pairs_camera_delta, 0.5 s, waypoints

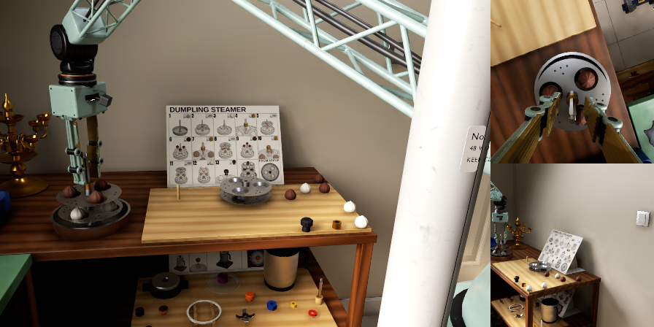R -431 23 1096, -3 94 33, -33 30 -90, 46. Camera 546, 3 -95 -32

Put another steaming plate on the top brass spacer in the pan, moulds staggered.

position x=+17 y=-131 z=-39 rotation rx=-0.1 ry=+0.0 rz=-0.1
